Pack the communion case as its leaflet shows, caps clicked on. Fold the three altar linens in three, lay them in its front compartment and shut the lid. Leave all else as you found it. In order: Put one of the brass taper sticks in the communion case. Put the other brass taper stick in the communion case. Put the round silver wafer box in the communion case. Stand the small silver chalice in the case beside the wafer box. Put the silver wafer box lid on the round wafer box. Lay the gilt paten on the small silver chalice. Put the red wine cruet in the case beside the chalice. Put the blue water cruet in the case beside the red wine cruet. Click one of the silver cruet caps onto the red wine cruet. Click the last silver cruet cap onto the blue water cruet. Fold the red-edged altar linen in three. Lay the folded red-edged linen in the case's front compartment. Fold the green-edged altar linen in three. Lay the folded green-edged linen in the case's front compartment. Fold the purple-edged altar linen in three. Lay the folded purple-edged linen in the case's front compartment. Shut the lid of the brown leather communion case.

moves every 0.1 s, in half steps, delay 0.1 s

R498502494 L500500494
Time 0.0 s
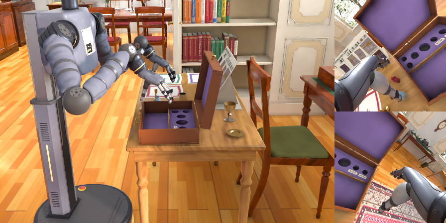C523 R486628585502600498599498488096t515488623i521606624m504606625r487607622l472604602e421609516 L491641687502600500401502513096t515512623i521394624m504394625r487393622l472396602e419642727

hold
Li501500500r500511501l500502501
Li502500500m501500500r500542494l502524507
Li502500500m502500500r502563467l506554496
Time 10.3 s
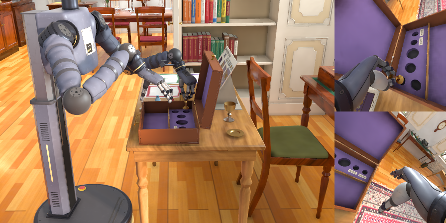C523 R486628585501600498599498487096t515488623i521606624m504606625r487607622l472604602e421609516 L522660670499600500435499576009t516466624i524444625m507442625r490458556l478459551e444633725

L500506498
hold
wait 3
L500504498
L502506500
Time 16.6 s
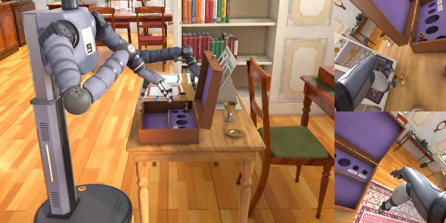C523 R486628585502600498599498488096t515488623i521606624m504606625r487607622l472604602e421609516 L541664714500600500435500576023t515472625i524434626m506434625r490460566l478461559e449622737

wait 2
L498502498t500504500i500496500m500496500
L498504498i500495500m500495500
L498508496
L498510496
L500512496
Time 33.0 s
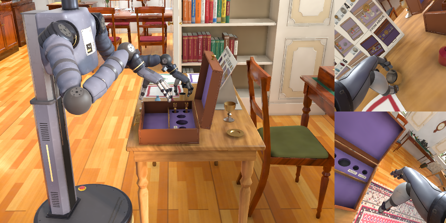C523 R486628585502600498599498488096t515488623i521606624m504606625r487607622l472604602e422609516 L521678735500600499403500526051t515486625i524420626m506420625r490460566l479461560e418630746

Lt500496500i500505500m500505500
Lt500496500i500505500m500505500
Lt500496500i500506500m500505500
Lt500495500i500506500m500505500
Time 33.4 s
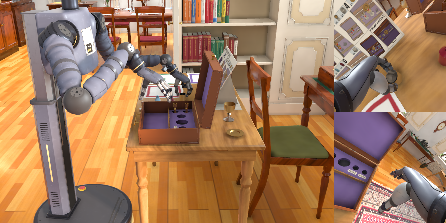C523 R486628585502600498599498488096t515488623i521606624m504606625r487607622l472604602e422609516 L521678735500600499403500526040t515482625i524426626m506427625r490460566l479461560e418630746

Lt500500499i500500499m500505500
Lt500495499i500503499m500501500r500500499
Lt501488498i499506499m500503499r500500497l500500498
Lt501482497i499508499m500505498
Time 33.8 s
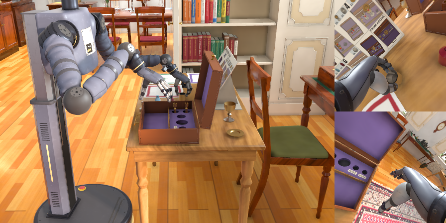C523 R486628585502600498599498488096t515488623i521606624m504606625r487607622l472604602e422609516 L521678735500600499403500526039t515482624i524428625m506429626r490460566l479461560e418630746

Lt501484497r500500497l501500497
Lt501484497i499510498m500507498r500500497
Lt501484497r500500497l501499498
Lt502483497r500500497l500500498
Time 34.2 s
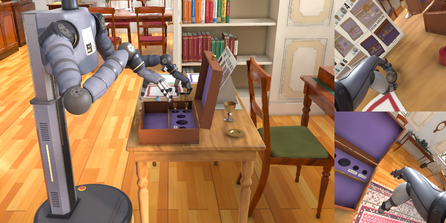C523 R486628585502600498599498488096t515488623i521606624m504606625r487607622l472604602e422609516 L521678735500600499403500526037t515480624i524428626m506429625r490460562l479460556e418630746

Lr500500497l500500498
Lt502482496m500507497l500500498
Lr500499497l500499498
Li499510498m500508497l500499498
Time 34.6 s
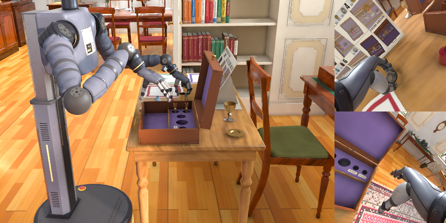C523 R486628585502600498599498488096t515488623i521606624m504606625r487607622l472604602e422609516 L521678735500600499403500526036t515480624i524428626m506429625r490460558l479460553e418630746

L500498496
L500492496
L500480494r499499499l500499499
L498468494e504490508
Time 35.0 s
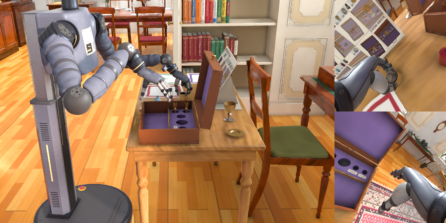C523 R486628585502600498599498488096t515488623i521606624m504606625r487607622l472604602e422609516 L521676735500600499403500526036t515480624i524428626m506429625r490459557l478459552e419629747

L498452496e506486514
L498438496r500498499e508480520
L500428494
L500424492
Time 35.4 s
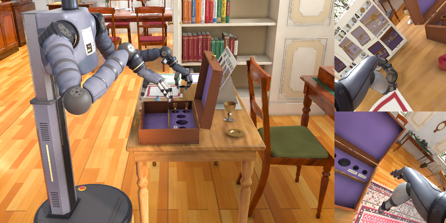C523 R486628585502600498599498488096t515488623i521606624m504606625r487607622l472604602e422609516 L521663734501600500403501526036t515480624i524428626m506429625r490457556l478458551e420626750

L498432480
L497450460
L495472438
L493492420
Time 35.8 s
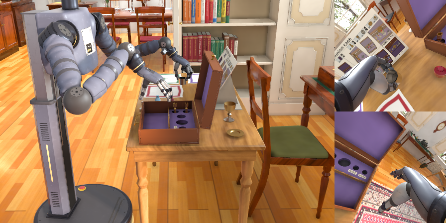C523 R486628585502600498599498488096t515488623i521606624m504606625r487607622l472604602e422609516 L520652727500600500403501526036t515480624i524428626m506429625r490457556l478458551e423624751

L493500412
L493502410
L493502410
L493502408
